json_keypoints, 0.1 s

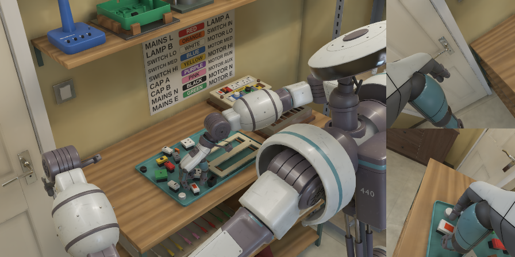R 595 73 49, 0 0 -100, 29 96 -1, 23, tips 22 27 154, 22 86 155, 8 55 93. L 589 575 288, 0 0 -100, -100 0 0, 119, tips 21 14 152, 30 -130 154, 6 -130 154. Base. Camera -496 923 1249, 65 -51 -56, -65 -76 -5
{"right": {"points": [595.8, 73.8, 168.9, 589.1, 52.7, 49.1, 601.5, 93.9, 48.8], "thumb": [21.5, 27.1, 153.7], "index": [22.4, 86.5, 154.5], "middle": [8.4, 54.5, 92.7]}, "left": {"points": [589.2, 574.8, 408.4, 519.6, 574.8, 288.4, 658.6, 574.8, 288.4], "thumb": [21.4, 13.5, 151.9], "index": [29.9, -129.6, 153.6], "middle": [5.8, -130.1, 154.5]}, "base": [0.0, 0.0, 0.000]}

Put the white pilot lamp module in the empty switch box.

{"right": {"points": [595.6, 73.7, 160.9, 591.8, 61.6, 41.0, 598.9, 85.0, 40.9], "thumb": [22.5, 45.1, 149.7], "index": [24.4, 68.5, 150.5], "middle": [8.4, 54.5, 90.7]}, "left": {"points": [589.0, 574.9, 408.8, 519.5, 574.8, 288.8, 658.5, 574.9, 288.8]}}
